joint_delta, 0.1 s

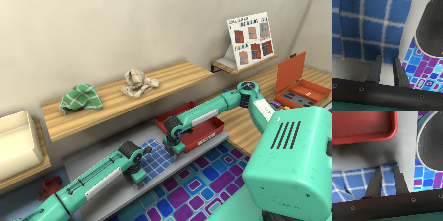R joints 97 30 -105 110 -88 78 -17, 520 -86 856, 0 -1 -100, -100 -9 0, 22. L joints 86 39 -91 116 86 -88 -8, 499 131 858, -1 -1 -100, -100 -10 1, 22. Torso joints 544. Base. Camera 65 281 1605, 64 -46 -61, -59 -81 -1

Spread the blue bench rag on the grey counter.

R498500499500498498500500 L498500499500497502500500 B500500500
